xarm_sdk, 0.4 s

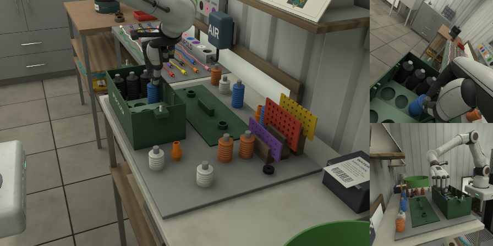R 595 262 133, -2 10 -99, -4 99 10, 2, tips 22 50 177, 23 81 178, 10 64 89, -14 61 79, -31 60 72. Base. Camera 321 -763 612, 30 80 -52, 94 -35 0
arm.set_servo_cartesian([594.8, 262.0, 133.0, 174.2, -0.7, -177.7])
arm.set_gripper_position(11)
arm.move_thumb(21.5, 49.5, 176.6)
arm.move_index(22.6, 80.9, 178.4)
arm.move_middle(9.7, 64.1, 88.9)
arm.move_ring(-14.0, 60.9, 79.5)
arm.move_little(-31.4, 59.6, 71.9)
base.move(0.0, 0.0, 0.0)

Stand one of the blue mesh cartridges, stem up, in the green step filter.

arm.set_servo_cartesian([595.0, 261.8, 132.0, 174.3, -0.6, -177.7])
arm.set_gripper_position(17)
arm.move_thumb(21.5, 48.5, 176.7)
arm.move_index(22.5, 82.1, 178.5)
arm.move_middle(9.6, 64.1, 88.8)
arm.move_ring(-14.4, 60.7, 78.9)
arm.move_little(-30.9, 59.6, 72.0)
base.move(-0.1, 0.0, 0.0)
